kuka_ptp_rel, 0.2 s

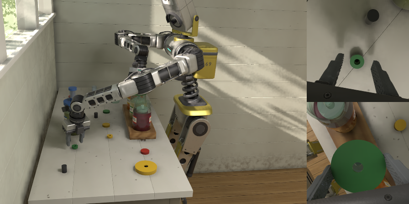R joints 89 25 -94 135 -102 75 34, 264 -2 191, 6 25 -97, 97 -24 0, 91. L joints 76 33 -102 47 -72 59 -55, 589 267 37, 11 -23 -97, -90 -44 0, 52. Torso joints 458. Base. Camera 518 1670 750, -19 -92 -34, -98 18 5

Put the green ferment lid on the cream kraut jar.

R: PTP_REL {A1 -1.06, A2 -0.05, A3 -1.19, A4 -0.24, A5 -1.80, A6 -0.51, A7 0.00}
R: GRIP(80.8)
L: PTP_REL {A1 -1.59, A2 -1.17, A3 0.37, A4 -2.37, A5 0.34, A6 -0.73, A7 -1.46}
